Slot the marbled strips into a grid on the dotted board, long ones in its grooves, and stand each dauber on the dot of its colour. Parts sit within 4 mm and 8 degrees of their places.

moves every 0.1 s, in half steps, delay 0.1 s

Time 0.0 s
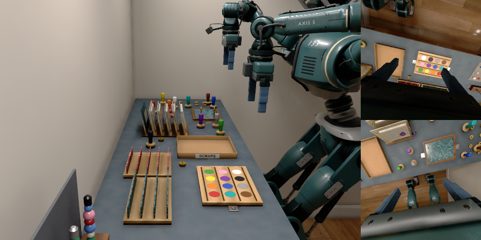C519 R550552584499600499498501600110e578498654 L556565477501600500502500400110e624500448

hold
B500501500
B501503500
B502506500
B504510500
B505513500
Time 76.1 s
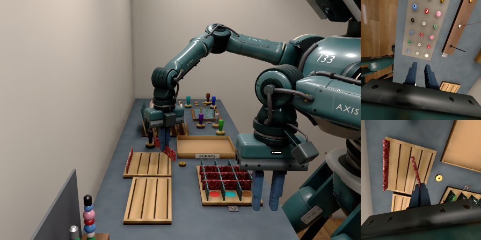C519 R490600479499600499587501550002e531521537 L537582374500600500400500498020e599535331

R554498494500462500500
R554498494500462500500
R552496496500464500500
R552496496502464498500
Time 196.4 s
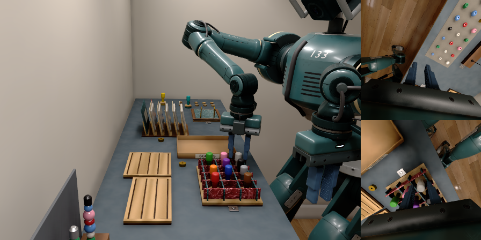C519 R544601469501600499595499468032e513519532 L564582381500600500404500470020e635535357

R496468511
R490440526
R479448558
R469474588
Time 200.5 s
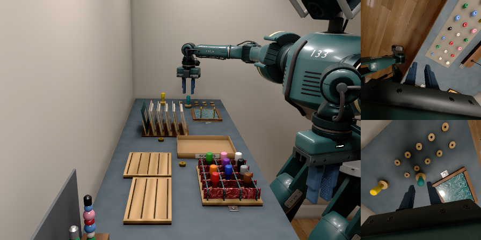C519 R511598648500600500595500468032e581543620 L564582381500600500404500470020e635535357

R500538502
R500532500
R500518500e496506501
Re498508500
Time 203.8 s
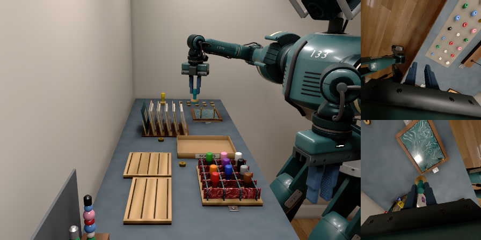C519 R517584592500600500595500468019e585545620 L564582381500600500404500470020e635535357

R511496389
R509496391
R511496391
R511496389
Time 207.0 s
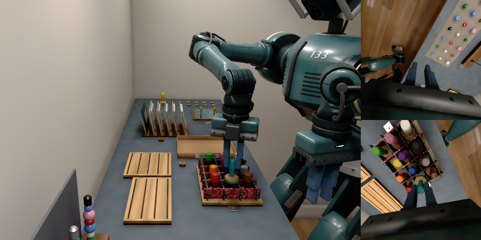C519 R534593437501600499595499468019e518527510 L564582381500600500404500470020e635535357

R500518500
R500528500502500500500
R500534500
R502534500
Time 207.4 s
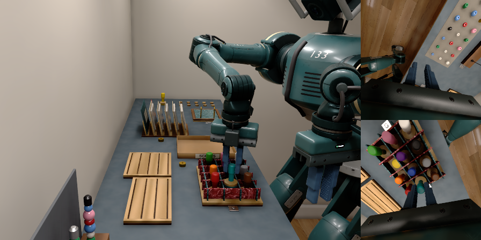C519 R534598437501600501595499468019e518530509 L564582381500600500404500470020e635535357

R500528500
R500518500
R500512500
hold
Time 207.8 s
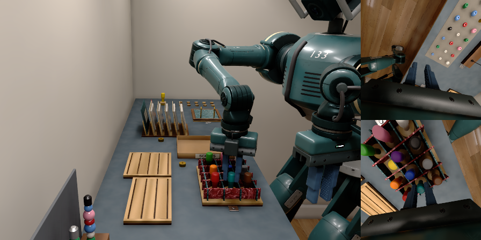C519 R534602437501600501595499468019e518532509 L564582382500600500404500470020e635535357

hold
hold
R500504500500500500513
hold
hold
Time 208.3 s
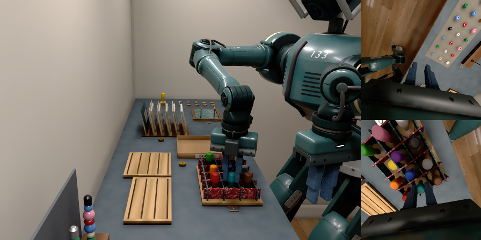C519 R534603437501600501595500468024e518532509 L564582381500600500404500470020e635535357

R500500500
hold
hold
R498464502
R497430509e498454514
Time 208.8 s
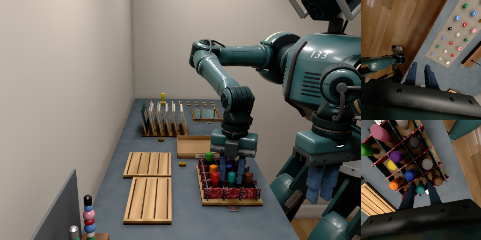C519 R534603437501600501595499468032e518531509 L564582381500600500404500470020e635535357

R490424538502498500500
R483438573504494499500
R475458597504492499500
R472476606504492501500
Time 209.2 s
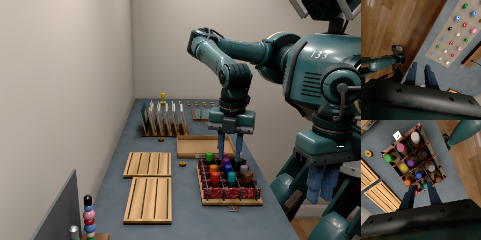C519 R532589446501600502595500470032e516523517 L564582381500600500404500470020e635535357

R472490608506494501500
R473496610506494501500
R473498612506492499500
R473500612506492499500
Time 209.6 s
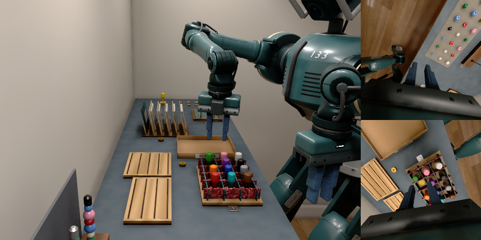C519 R526585469499600505597502475032e512520539 L564582381500600500404500470020e635535357

R473500612506492501500
R473500610506492501500e520498600
R473500610508494499500e526500601
R473498610506494499500e534506600
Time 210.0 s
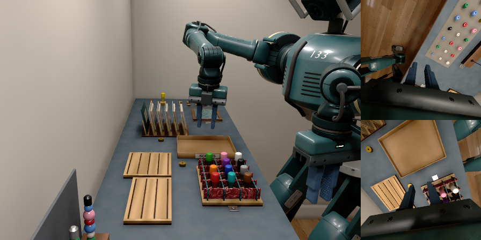C519 R519585496499600509598503482032e516521568 L564582381500600500404500470020e635535357

R473500610506492501500e542508599
R473500610506492501500
R473498610506494499500
R473498612506494499500
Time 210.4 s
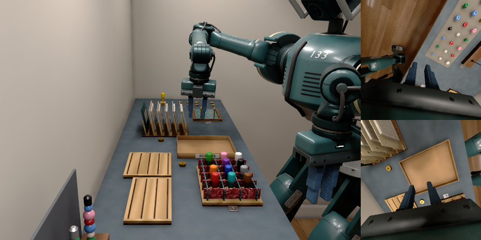C519 R514585517498599512599504487032e524522584 L564582381500600500404500470020e635535357

R473500612506492501500
R473498610506492501500
R472498608506494499500
R473498610508494499500
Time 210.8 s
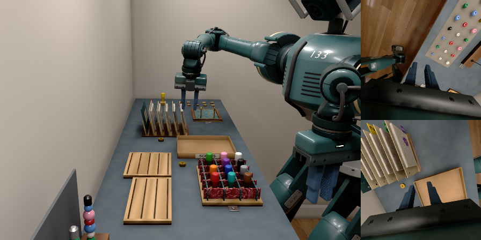C519 R508585541497599515600504492032e538528602 L564582381500600500404500470020e635535357

R473498612508492499500
R473498610506492501500
R473500610506492501500
R473500610506494499500
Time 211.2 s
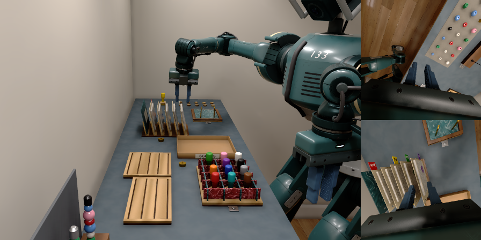C519 R502584565497598519600504498032e552534612 L564582381500600500404500470020e635535357

R473498610506494499500
R474498607506492499500
R474498607506492499500
R473498610506492499500
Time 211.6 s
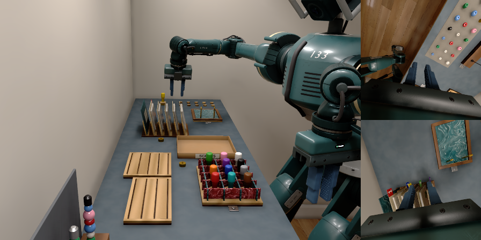C519 R497584588496597523600503503032e562537616 L564582381500600500404500470020e635535357

R472500608506492499500
R473500610506492501500
R472500608506492501500
R472500608506494499500
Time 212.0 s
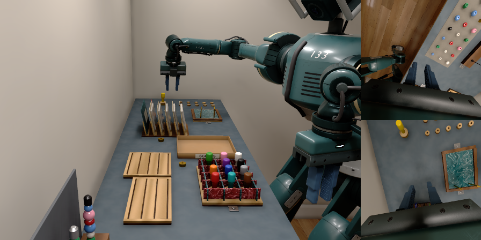C519 R490584615495596526600503509032e566538618 L564582381500600500404500470020e635535357

R470504608506494499500
R470506606506492499500
R470512606506492499500
R470518604506492501500
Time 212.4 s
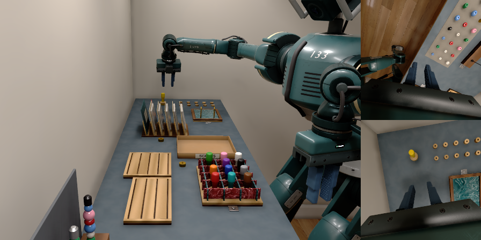C519 R484585639495595530599501514032e561537616 L564582381500600500404500470020e635535357

R473532597506492501500e452486479 Le500502500
R475542587504494499500
R479542562504496501500
R489544532
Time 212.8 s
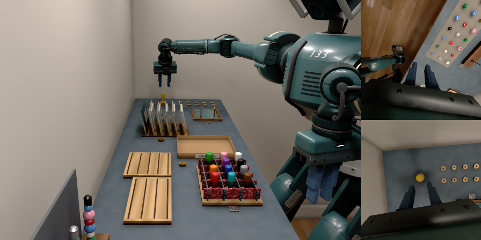C519 R479593660494594532598500518032e550535611 L564582382500600500404500470020e635535357

R494528511502498502500
hold
hold
hold
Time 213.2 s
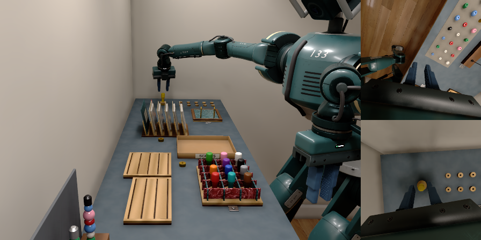C519 R478598662494594533598500520032e548536610 L564582382500600500404500470020e635535357

hold
hold
R498518498
R498536498
R498540498
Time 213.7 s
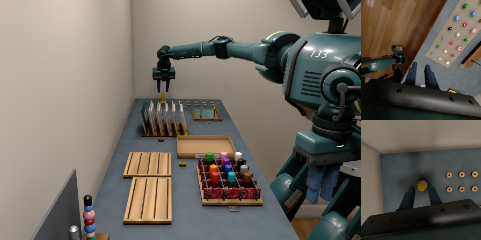C519 R478601662493594534598500520032e548537610 L564582381500600500404500470020e635535357

R497532496
R499518496
hold
hold
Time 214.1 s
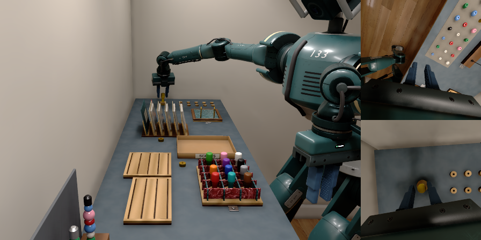C519 R478606661493594534598500520032e547538609 L564582381500600500404500470020e635535357

R500500500500500500482
hold
hold
hold
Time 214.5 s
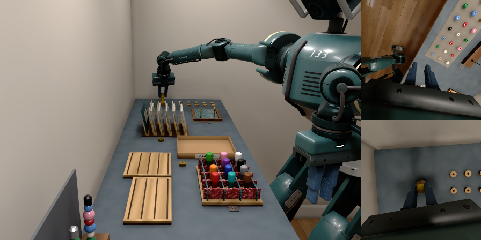C519 R478606661493594534598500520019e547538609 L564582381500600500404500470020e635535357

hold
R500500500500500500493
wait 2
R500466502
R500428498
R503406483500500500504
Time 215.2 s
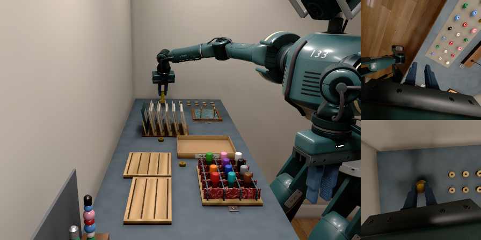C519 R478598661493594533598500520019e548536610 L564582382500600500404500470020e635535357

R507406467
R511420442
R518438418
R522456406
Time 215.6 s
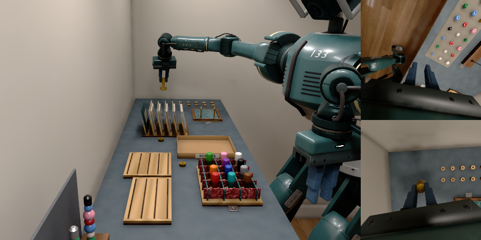C519 R480581650493594534598500520019e557535615 L564582381500600500404500470020e635535357

R522472397
R522484395
R524490393
R523494391
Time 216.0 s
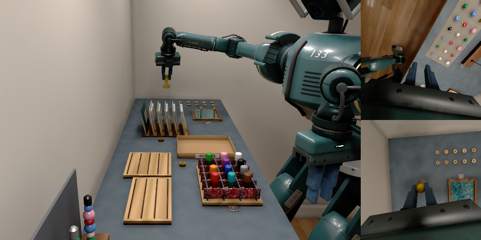C519 R485576627493594534598500520019e563537617 L564582381500600500404500470020e635535357

R523496389
R523498389
R523498391
R523498389
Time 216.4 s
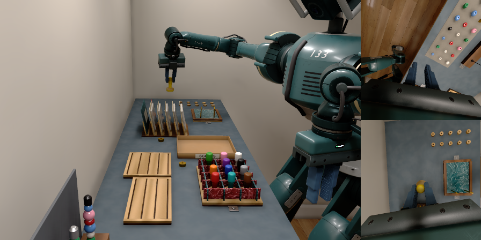C519 R491574604493594534598500520019e561536616 L564582382500600500404500470020e635535357

R523498389
R525498389500500500500
R525498391e458476478 Le500502500
R523498391e452472475
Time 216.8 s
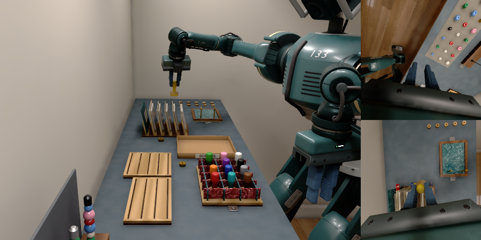C519 R496574581493594535598500520019e553533613 L564582382500600500404500470020e635535357

R523496391e446468468
R525500391
R523496391
R523496391
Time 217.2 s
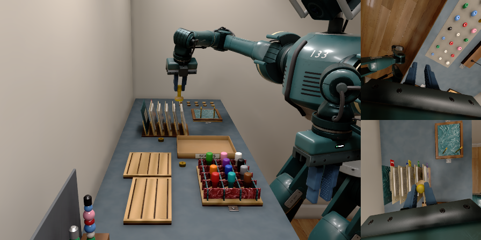C519 R500573560493594535598500520019e544528607 L564582382500600500404500470020e635536357

R524496393498500500500e437466435
R523498391e442452426
R523496391e447448419
R522496393e454446410
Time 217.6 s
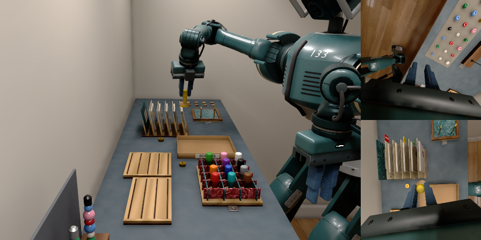C519 R506572537493594535598500520019e530520593 L564582382500600500404500470020e635535357

R522496393e459452403
R524494393
R524494393
R524498393
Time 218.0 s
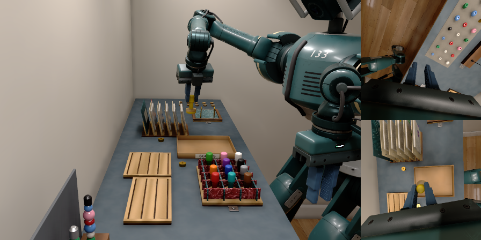C519 R511571511494594535598499519019e519509566 L564582381500600500404500470020e635536357

R524498393
R524502395
R524506393e495496393
R522512395e502500394
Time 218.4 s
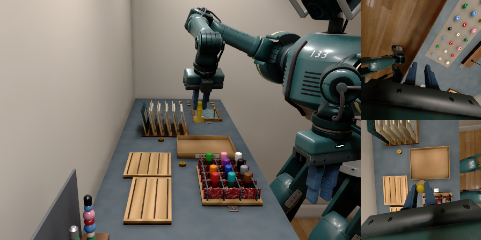C519 R516571490494594535598499519019e516509548 L564582382500600500404500470020e635536357

R522520397
R523536401
R520550410
R515566429
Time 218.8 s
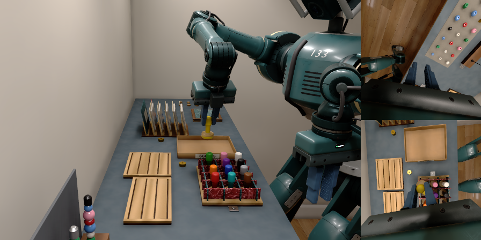C519 R522578466494594535598499519019e518513520 L564582381500600500404500470020e635535357

R511576452
R504566475
R501546492
R500522500
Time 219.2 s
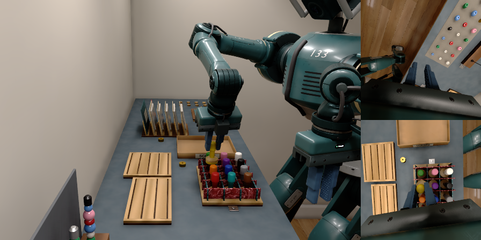C519 R523591459494594535598499519019e519520512 L564582381500600500404500470020e635535357

R500506500
hold
hold
R498510500
R498520500
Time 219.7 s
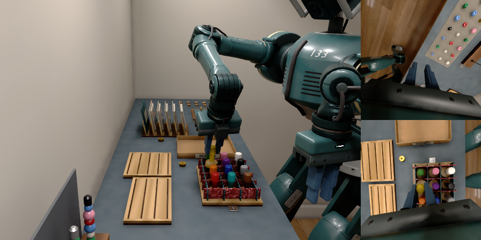C519 R523593459494594534598499519019e518522512 L564582382500600500404500470020e635535357

R500530500
R500534500498500500500
R500534500
R500526502
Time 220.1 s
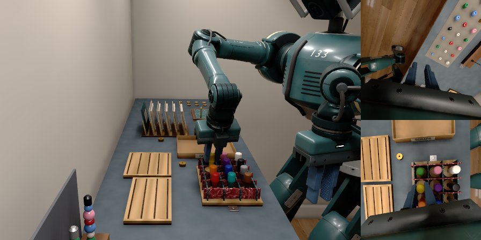C519 R523599459494594534598500519019e518525511 L564582381500600500404500470020e635535357

R500520502
R500512500
R500506498
hold
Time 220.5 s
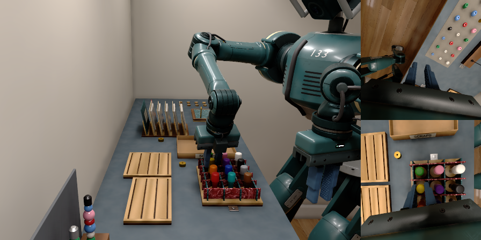C519 R523603459494594534598500519019e518527511 L564582382500600500404499470020e635535357

hold
R500506500500500500513
hold
hold
hold
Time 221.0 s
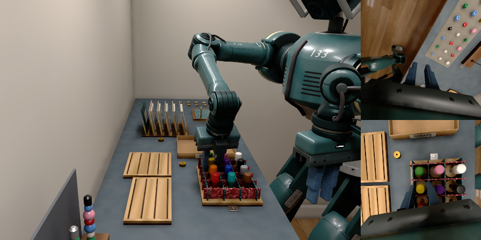C519 R523603459494594534598500519032e518528511 L564582381500600500404500470020e635535357

hold
hold
R500466500
R497434505498500498538
R489434534491500497500
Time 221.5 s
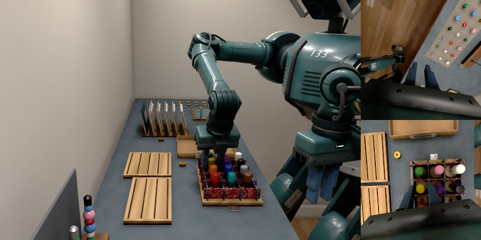C519 R523601459494594534598500519032e518526511 L564582381500600500404500470020e635535357

R478450566486500498500e476458595
R471466586481500497500e476466621
R472474589481500495500
R472478591481500495500
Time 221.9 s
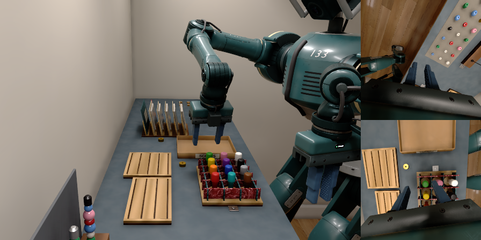C519 R519589471495597524598500519061e514518530 L564582382500600500404500470020e635535357

R470480594481500495500
R470480592481500495500
R471480588481500497500
R477482572485500496500
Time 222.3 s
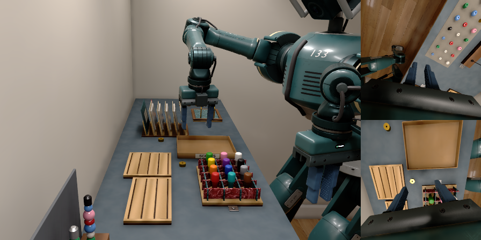C519 R512584493499600507598500520070e516518567 L564582382500600500404500470020e635535357

R483488557490500498500
R491494530494500499500
R497498509
R500500500
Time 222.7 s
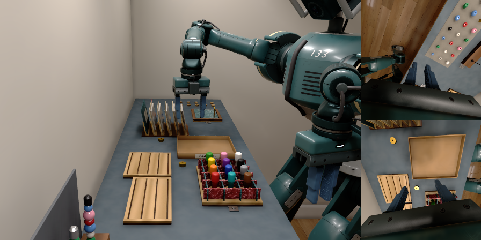C519 R509581503500600499598500520070e520520577 L564582382500600500404500470020e635535357

hold
hold
hold
hold
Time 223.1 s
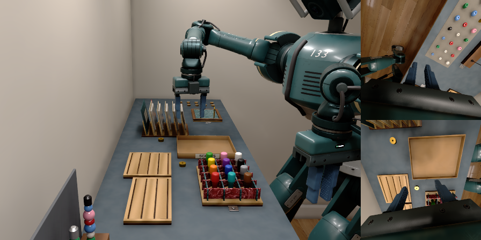C519 R509581503500600499598500520070e520520577 L564582382500600500404500470020e635535357

hold
hold
hold
hold
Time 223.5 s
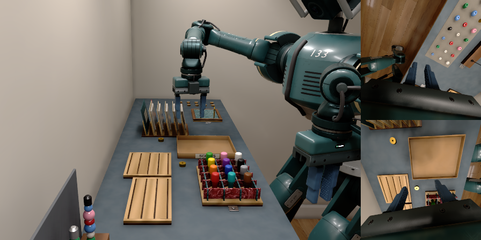C519 R509581503500600500598500520070e520520577 L564582382500600500404500470020e635535357

done
